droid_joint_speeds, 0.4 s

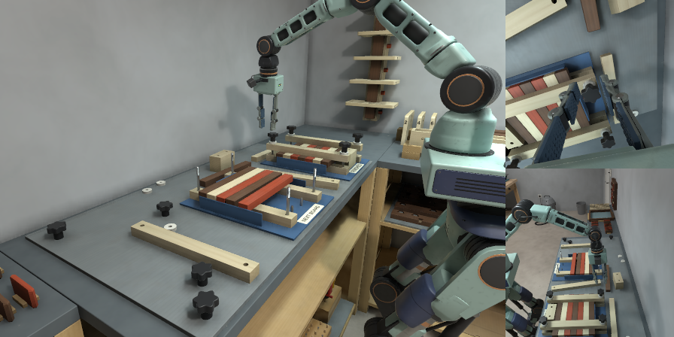R joints 21 44 8 72 -15 59 -88, 629 -204 176, 6 -14 -99, 98 -16 8, 37. Torso joints 365. Base. Camera 182 914 401, 39 -86 -32, -91 -41 0

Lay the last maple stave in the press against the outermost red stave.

[0.10, 0.73, -0.04, -1.27, -0.02, 0.67, -0.32, 0.73, 0.000, 0.000, 0.000, 0.000]
